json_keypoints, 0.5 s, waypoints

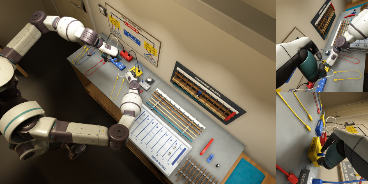R 850 -223 38, 74 12 -66, -1 98 18, 13, tips 21 35 153, 23 82 155, 9 55 84. L 697 -159 337, 0 0 -100, -71 70 1, 7, tips 24 -39 133, 27 -78 135, 9 -54 92. Base. Camera 286 -821 1421, 30 31 -90, 70 -71 -1
{"right": {"points": [761.3, -238.3, 117.7, 850.2, -239.5, 35.5, 850.0, -207.5, 41.2], "thumb": [21.2, 35.4, 152.7], "index": [23.0, 82.1, 154.6], "middle": [9.0, 54.5, 83.8]}, "left": {"points": [697.7, -160.0, 456.7, 687.4, -149.9, 336.8, 706.8, -169.0, 336.6], "thumb": [24.3, -38.5, 133.5], "index": [26.7, -77.8, 135.1], "middle": [8.9, -54.4, 92.5]}, "base": [0.0, 0.0, 0.000]}

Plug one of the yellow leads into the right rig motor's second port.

{"right": {"points": [746.3, -238.3, 129.4, 835.2, -240.5, 47.0, 834.9, -206.6, 53.1], "thumb": [21.6, 33.9, 153.0], "index": [22.8, 82.1, 154.7], "middle": [8.0, 54.4, 91.5]}, "left": {"points": [697.8, -160.1, 456.4, 687.6, -150.1, 336.5, 706.8, -169.0, 336.3], "thumb": [24.4, -37.9, 133.2], "index": [26.5, -78.6, 135.7], "middle": [8.9, -54.4, 92.6]}, "base": [0.0, 0.3, 0.000]}
